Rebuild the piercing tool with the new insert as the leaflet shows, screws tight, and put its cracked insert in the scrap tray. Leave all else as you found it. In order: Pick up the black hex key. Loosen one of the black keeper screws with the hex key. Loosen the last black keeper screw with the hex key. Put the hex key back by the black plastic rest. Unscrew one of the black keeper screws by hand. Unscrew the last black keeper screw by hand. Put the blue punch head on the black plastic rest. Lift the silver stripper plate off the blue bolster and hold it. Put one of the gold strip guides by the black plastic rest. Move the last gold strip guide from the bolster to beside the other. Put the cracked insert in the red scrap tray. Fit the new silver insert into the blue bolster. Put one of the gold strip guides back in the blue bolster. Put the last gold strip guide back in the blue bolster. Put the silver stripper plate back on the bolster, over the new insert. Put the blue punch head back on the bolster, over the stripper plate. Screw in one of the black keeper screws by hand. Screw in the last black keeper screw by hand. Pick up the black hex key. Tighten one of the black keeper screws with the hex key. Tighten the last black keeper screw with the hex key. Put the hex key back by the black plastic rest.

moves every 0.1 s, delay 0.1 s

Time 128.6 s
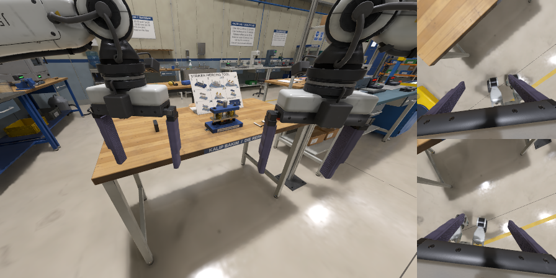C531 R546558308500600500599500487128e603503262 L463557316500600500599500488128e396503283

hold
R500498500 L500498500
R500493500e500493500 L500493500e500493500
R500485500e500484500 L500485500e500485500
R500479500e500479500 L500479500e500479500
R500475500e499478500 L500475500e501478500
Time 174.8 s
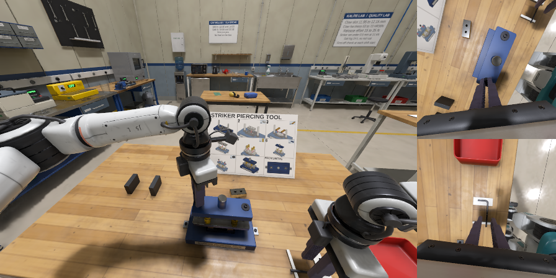C531 R562612284500600500469500405025e625527247 L491593315500600500551500414008e417536306

R510483504500539500500 L500500500500447500500
R511486505500540500500 L500500500500442500500
R511487504499541500500e502494492 L500500499500441500500
R511486505500541500500 L500500499500441500500
R511486504500541499500 L500500499500441500500e499493499
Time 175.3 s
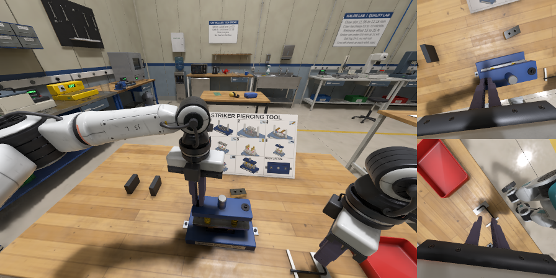C531 R568603287500600500412500452025e627526241 L491594315500600500600500503008e417535305

R511486504500541500500 L500500499499441500500
R510486505500541500500 L501500499499442500500
R510487505500540500500 L501500499500441500500
R511486504500540500500e500495494 L501500499500441500500e499492498
R511486504500541500500e499493494 L501500500500441500500
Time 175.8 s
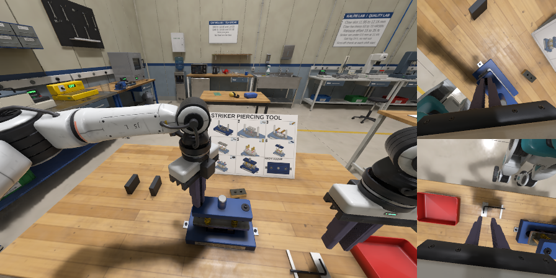C531 R574595289500600500406500534025e628525237 L491594315500600500532500595008e417531305

R511486504500541500500 L501500500500441500500
R511487505500541499500 L501500500500441499500
R511486505500541500500 L501500500500441499500
R511486504500540500500 L501500500500441500500
R511487504500539500500 L501500500500441500500e501490498
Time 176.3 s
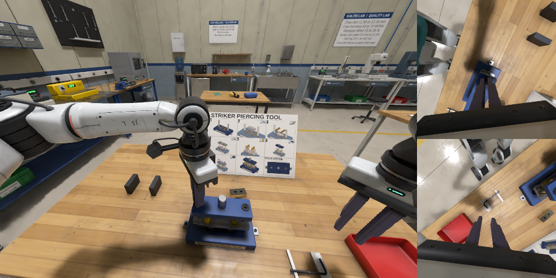C531 R580588291500600501450499587025e629523234 L491593315500600500437500578008e417528304

R508489504500532500500 L501500500500441500500
R506493503499523500500 L501500500500441500500
R503496502500512500500 L501500501500442500500
L501500501500442500500
R500500500500500499500 L500500501500441500500
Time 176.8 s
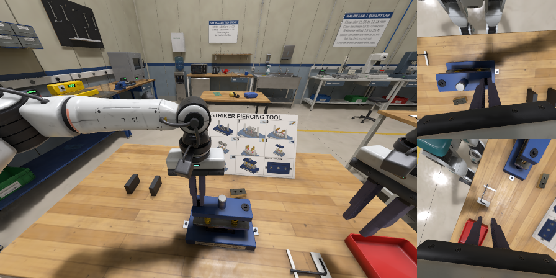C531 R582584293500600501485499599025e629523233 L491593315500600499402500479008e417524303

Re499495500 L500500501500441500500e501489497
L500500500500441500500
L500500500500443500500
L500500500500453501500
L500500500500465501500
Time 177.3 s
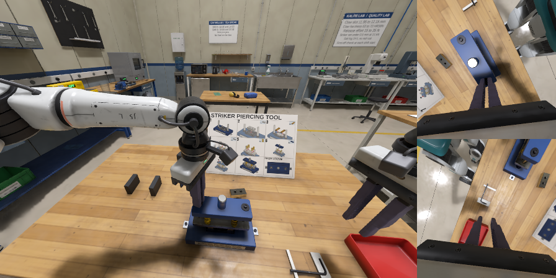C531 R582585293501600500484500599025e628521233 L491594315500600500468500405008e418519302

L500500500500481500500
hold
L500500500500499500500
hold
hold
L500500500500503500510
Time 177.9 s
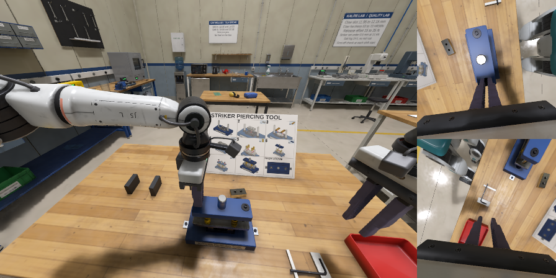C531 R582585293501600500484500599025e628521233 L491594315500600500485500401008e418518302

L500500500500508500508
L500500500500518500500
L500500500500529500500
L500500500500543500500
L500500500500553500500
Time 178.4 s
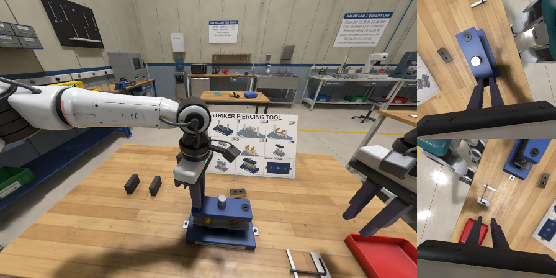C531 R582585293500600500484500599025e628521233 L491594315500600500443500418016e417520302

L500500500500558500500e499507502
L500500500500559500500
L500500500500559500500
L500501500500559500500
L500501500500559499500
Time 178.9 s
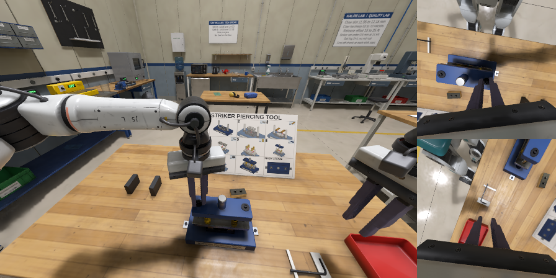C531 R582585293500600500484500599025e628521233 L491594315500600500401500513016e417525304

L499500500500559499500
L500500500500559500500e500504501
L500500500500559500500
L501500500500559500500
L500500500500558500500
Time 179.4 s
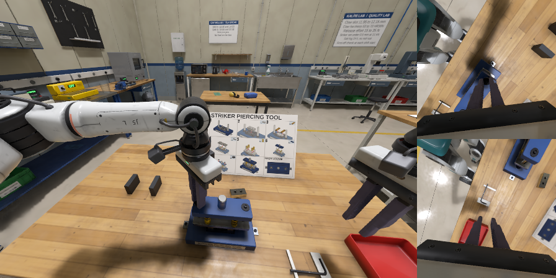C531 R582585293500600500484500599025e628521233 L491594315500600499468501595016e417529305

L500500500500558500500
L500500500500559500500
L500500500500559499500
L500500500500559499500e499503500
L500500500500559500500
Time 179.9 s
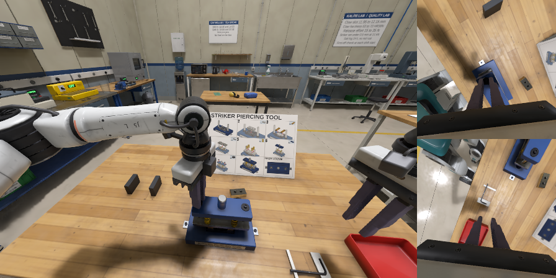C531 R582585293500600500484500599025e628521233 L491594315500600499562500578016e417532305

L500500500500559500500
L500500500500559500500
R500500500 L500500500501559500500
L500500500501559500500
L500500500500559500500
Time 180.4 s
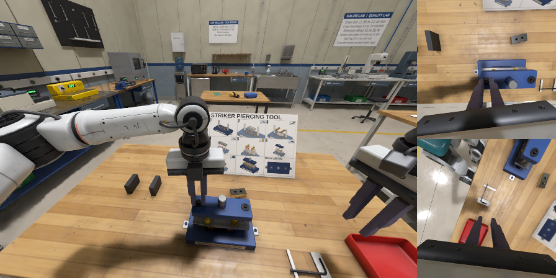C531 R582584293501600500484500599025e628521233 L491593315500600500598500479016e417535306

L500500500500559500500e502503501
L500500500500557500500
L500500500500547500500
L500501500500534500500
L500500500501518500500
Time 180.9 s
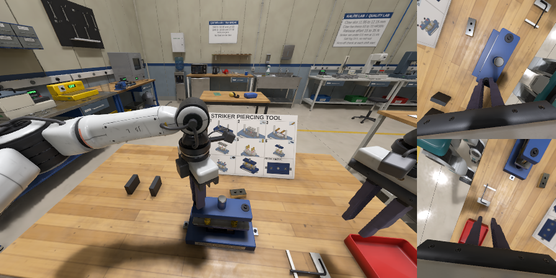C531 R582585293500600500484500599025e628522233 L491594315500600499532499405016e417538306

L500500500501506500500
hold
hold
L500500500499497500483
L500500500499492500500
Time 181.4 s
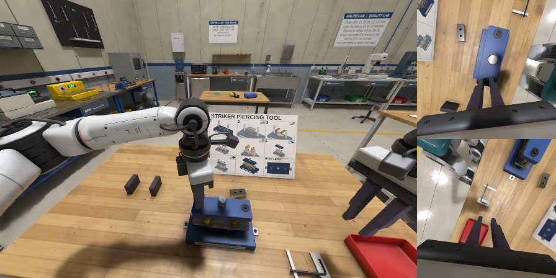C531 R582585293500600500484500599025e628522233 L491594315500600500527500404016e417538306

L500500500500482500500
L500500500500471500500
L500500500500457500500e499494499
L500500500500447501500
L500500500500442501500
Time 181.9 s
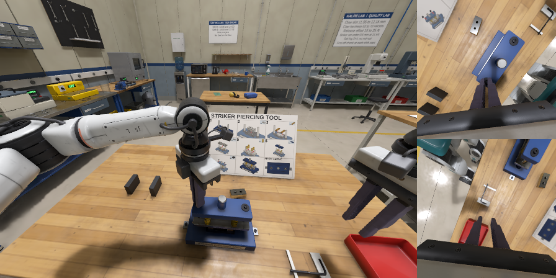C531 R583585293501600500484500599025e628521233 L491594315500600500573499432008e417536306

L500500500500441500500
L500500500500441500500
L500500500500441500500e500493499
L500500500500441500500
L500500500500441500500
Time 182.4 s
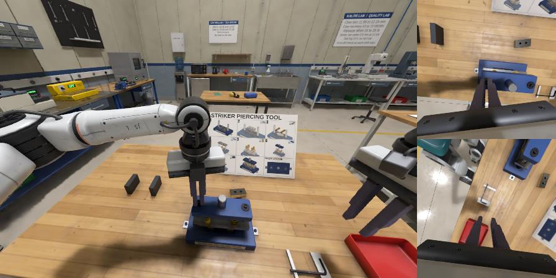C531 R582584293501600500484500599025e628521233 L491594315500600500589500545007e417533305

L500500500500441500500
L500500500500441500500
L500500500500441500500e499491498
L501500500500441500500
L500500500500441500500
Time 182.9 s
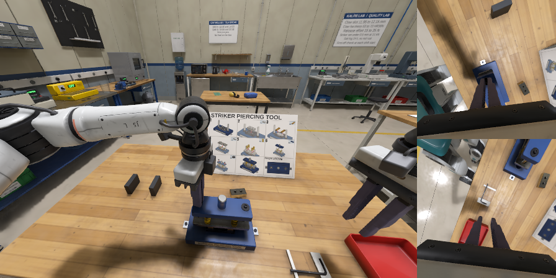C531 R582584293501600500484500599025e628521233 L491593315500600500510500599007e417529305

L500500500500441500500
L500500500500441500500
L500500500500441500500
L500500500500441500500e501490498
L500500500500441500500
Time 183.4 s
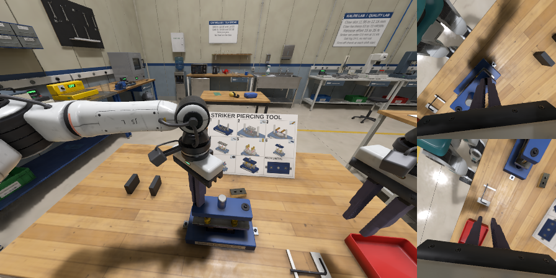C531 R582584293501600500484500599025e628521233 L491593315500600500415500553007e417526304

L500500500500442500500
L500500500499442500500
L500500500499441500500
L500500500500441501500
L500500500500441501500e503488497
